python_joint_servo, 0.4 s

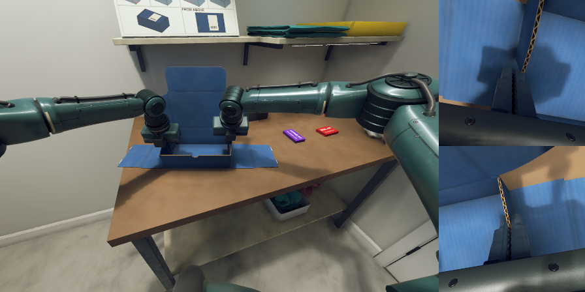R joints 104 26 -107 86 78 -70 72, 597 -121 56, 44 -6 -90, -14 -99 0, 2. L joints 102 21 -108 73 96 -71 43, 594 102 30, 22 -3 -98, -15 -99 0, 3. Torso joints 249. Base. Head -9 36. Camera 114 -13 392, 80 -12 -59, -15 -99 0
right.servo_j([1.820, 0.451, -1.875, 1.506, 1.368, -1.228, 1.256])
right.gripper.move(0.002)
left.servo_j([1.774, 0.360, -1.885, 1.271, 1.676, -1.236, 0.742])
left.gripper.move(0.003)
torso.move(0.249)
base.move(0.000, 0.000, 0.000)
head.move(-0.150, 0.633)

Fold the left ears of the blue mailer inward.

right.servo_j([1.816, 0.446, -1.875, 1.496, 1.374, -1.228, 1.245])
right.gripper.move(0.000)
left.servo_j([1.783, 0.406, -1.950, 1.406, 1.550, -1.086, 0.871])
left.gripper.move(0.018)
torso.move(0.247)
